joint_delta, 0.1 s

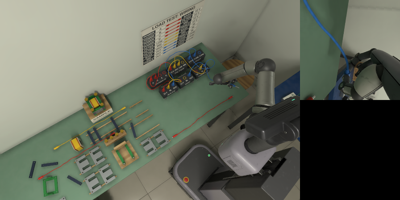R joints 120 51 9 104 76 84 -73, 313 -438 55, -65 -20 -73, 28 -96 2, 2, tips 15 26 90, 18 45 92, 5 38 53, -8 36 48. Torso joints 796. Base. Camera 224 442 1329, 28 -28 -92, -68 -73 1

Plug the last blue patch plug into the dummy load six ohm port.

R636558469540460486483498t501509497i499491495m500500500r500501500 T501 B500500500
